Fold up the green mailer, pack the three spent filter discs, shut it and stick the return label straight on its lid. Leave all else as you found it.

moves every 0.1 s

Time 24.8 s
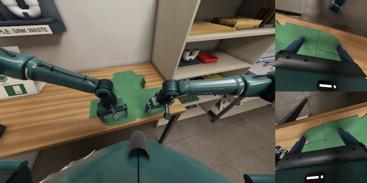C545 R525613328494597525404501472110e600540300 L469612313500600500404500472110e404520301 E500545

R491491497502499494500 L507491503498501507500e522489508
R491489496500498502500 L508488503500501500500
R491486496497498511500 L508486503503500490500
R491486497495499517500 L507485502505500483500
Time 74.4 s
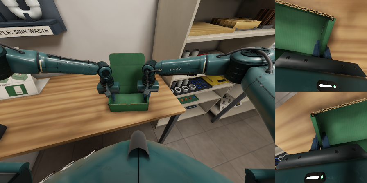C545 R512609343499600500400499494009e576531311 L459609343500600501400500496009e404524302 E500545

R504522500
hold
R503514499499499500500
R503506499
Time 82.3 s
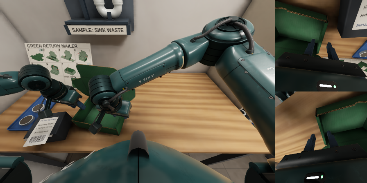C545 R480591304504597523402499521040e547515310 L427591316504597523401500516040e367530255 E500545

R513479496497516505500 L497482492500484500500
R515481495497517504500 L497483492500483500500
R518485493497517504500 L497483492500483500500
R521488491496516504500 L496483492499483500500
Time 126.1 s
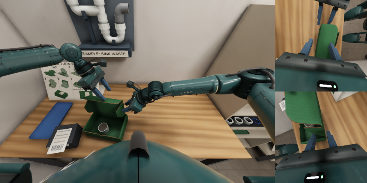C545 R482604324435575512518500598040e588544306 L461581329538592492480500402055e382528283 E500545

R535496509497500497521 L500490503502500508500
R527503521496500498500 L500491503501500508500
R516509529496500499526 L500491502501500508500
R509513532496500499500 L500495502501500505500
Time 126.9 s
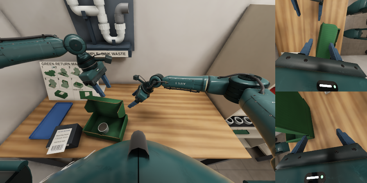C545 R486615344438578503518511598100e585550306 L461577330527596495480500402055e386523287 E500545

R459528516498501500512
R456529514498500500500
R458528513498500501500
R473518508
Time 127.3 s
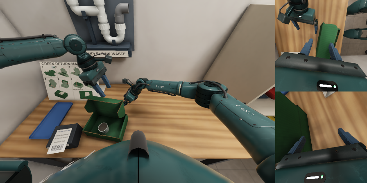C545 R469627349437578499517515597110e565560309 L461577330527596495480500402055e386523287 E500545

hold
hold
hold
R492506500 L499510498500499501503
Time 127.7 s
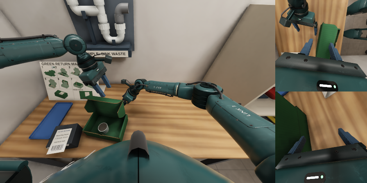C545 R468627350437578500518514597110e562561309 L461577330527596495480500402055e386523287 E500545

R484511500 L499520495500498501505
R479514499 L498525494500498502500
R480512499 L498525495500499502500
R485510496 L499526495501500503500
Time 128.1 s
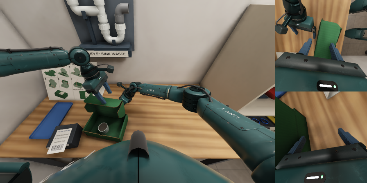C545 R460633349437578500518514597110e553565308 L460588327524597495482499402060e385526287 E500545

R491506495 L499525493501500504491e501503502
R497503496 L498522489501500503500
L497518485501500502491
L497517482
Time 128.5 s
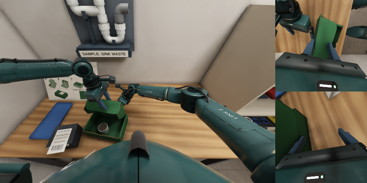C545 R458634348437578500518514597110e551566307 L459596322520598496482500402045e385528287 E500545

R500500500 L497517481
L497518481
L497519483500500500504
L497522486
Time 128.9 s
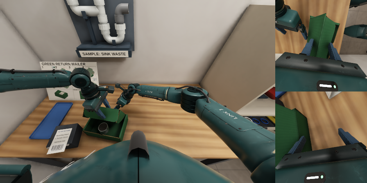C545 R458634348437578500518514597110e551566308 L458602315520598496482500402050e382530284 E500545

L497524488501500500500
L497525491507500499500
L497525492513500497500
L497522495515500497500e490510486
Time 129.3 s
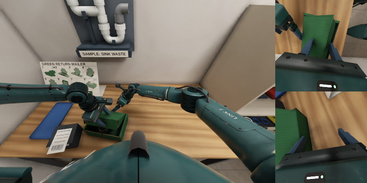C545 R458633348437578501518514597109e551565308 L457612310522597508482512402054e378535280 E500545

L498519497515499497500e491509488
Re500501500 L498517499514499497495e492512488
Re498497502 L498516498512500498509e492517488
L497515496e497516492
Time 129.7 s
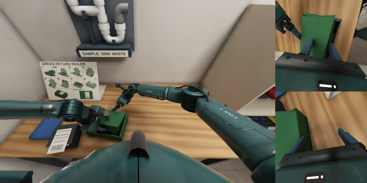C545 R459633348437578501518514597109e552565308 L457617307526593526483531407054e375539274 E500545

L497515494500499501510e499512497
L497515491493499505500e505508508
L497514489488499508507e512504518
L497512489484499508500e514499521
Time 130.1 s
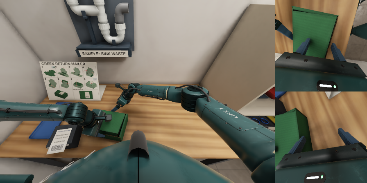C545 R458633348437578500518514597110e552564308 L456623303519597516482519403071e376543276 E500545

L498510491483499506500
L499509493485499504500
L500509496490500502500
L500506498
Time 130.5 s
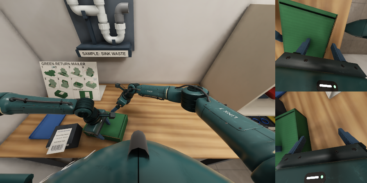C545 R458633348437578500518514597110e551564308 L455626301514599499482502402070e381543282 E500545

L500503498498500500503
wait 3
L500503500
hold
hold
R505493501 L500496500
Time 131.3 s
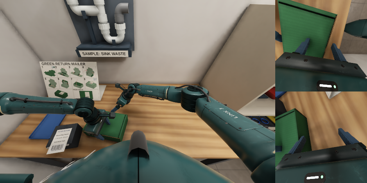C545 R458633348437578500518514597110e551564308 L455626301514599498482501402073e381543282 E500545

R510486501 L500489500
R513482502 L500483500
R513482499500499499484 L500483500501501499497
R516483492500499496500 L497490499506501496500
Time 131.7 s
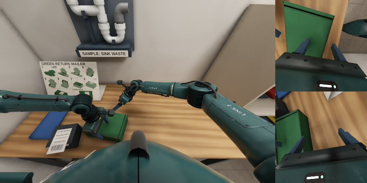C545 R463627348437578500518514597108e558560310 L455620301514599498482501402070e379540281 E500545

R521484483500499493471 L494498498511502492500
R523484478501499491500 L492502497513503489500
R523484477501499490473 L492501497514503489495
R523484478501500490500 L490499495515503490500
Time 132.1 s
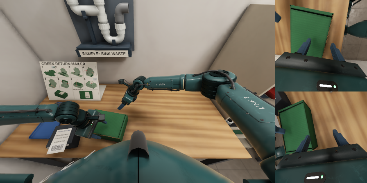C545 R472620340447585501518510598072e567548312 L452620300527595514480520404065e371542266 E500545

R524484478500500491476 L489497492515503490500
R524484478500499491500 L487495490515502490500
R523484478501499491477 L486495489515502491494
R523484478501499490500 L488497492511502494500
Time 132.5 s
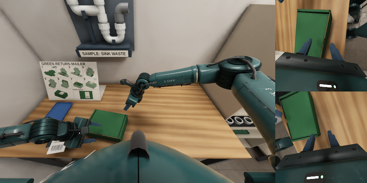C545 R482613331459591502519506598039e574536311 L447618296541585534481544412059e365541243 E500545

R522485480500499491500 L494499496505501497500
R514491488500499494500
R505497496
hold
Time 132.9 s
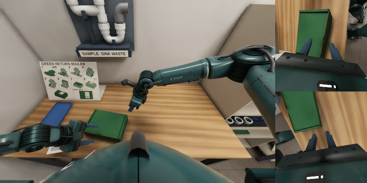C545 R489608326467594503518504598031e576530310 L445617295543582537481548414059e364540237 E500545

L500500500
R500499499 L499500500
R504497495500500499500 L498500499502500499500
R508494492500500497500 L498500499
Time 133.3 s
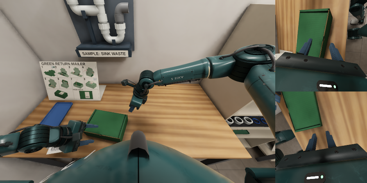C545 R490607325468595503518504598031e577530310 L445617294544581538482550415059e364540236 E500545

R507495494
hold
hold
hold
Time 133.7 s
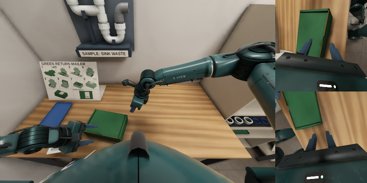C545 R491606324469595503518503598031e578528309 L445617294544581538482550415059e364540236 E500545

R502499497500500499500 L494499497503501499500
R504497495500499498500 L493498496504501498500
L496499497502500499500
R501499499500500499500
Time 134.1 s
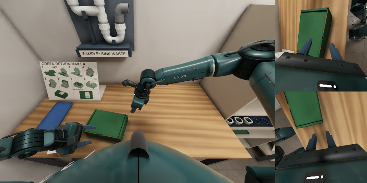C545 R492605323471596502517503598031e578527310 L443617293545579541482553417059e364539231 E500545

hold
hold
R501499498 L493498496504500498500
R502499497500500499500 L492498495505500497500
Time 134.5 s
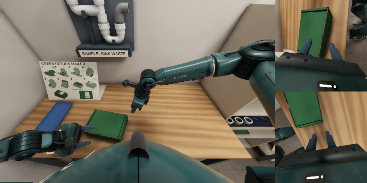C545 R492605322472596502518503598031e578527309 L441617292547577543483556419059e364538229 E500545

R502499498
hold
L500500501
hold
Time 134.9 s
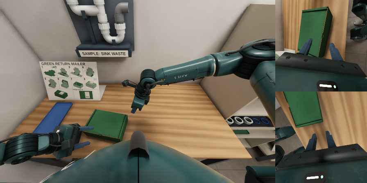C545 R493605322472596502518503598031e578526309 L441616292547576544483557419059e365537226 E500545

hold
R501499499501500500484 L493497494504500499496
R503498498501499499500 L493497494505500498500
L496498496e502499487
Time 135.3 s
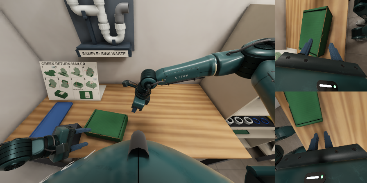C545 R494605321473596503517501599016e578526309 L439616290549573547484561422055e365535221 E500545

hold
hold
hold
hold
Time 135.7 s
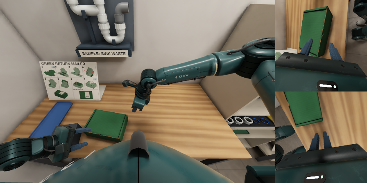C545 R494605321473596503517502599015e579526309 L439615290549573547484561422055e366536220 E500545

hold
R505497495500500498500 L490496491506500498500
R510493491500500496485 L480492481512499497496
R512491488500501496500 L475489476515498496500
